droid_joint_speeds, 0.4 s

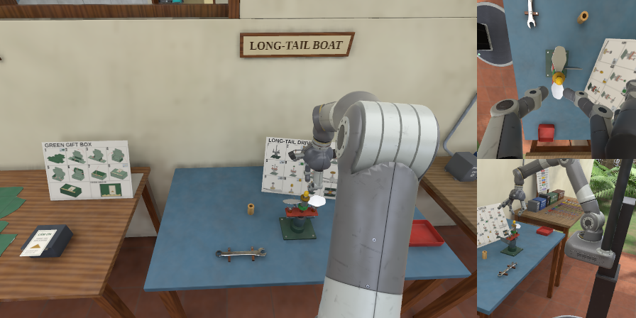R joints 12 29 -2 90 -18 70 -34, 638 -137 318, 3 0 -100, 100 0 3, 26, tips 0 -27 175, 30 123 158, 0 22 177, -30 123 158. Torso joints 807. Base. Camera 26 154 928, 78 -2 -63, -3 -100 0

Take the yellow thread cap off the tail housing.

[0.00, 0.03, 0.00, 0.00, 0.01, -0.04, 0.01, 0.80, 0.000, 0.000, 0.000, 0.000, 0.000, 0.000, 0.000, 0.000, 0.000, 0.000, 0.000, 0.000, 0.000, 0.000, 0.000, 0.000]
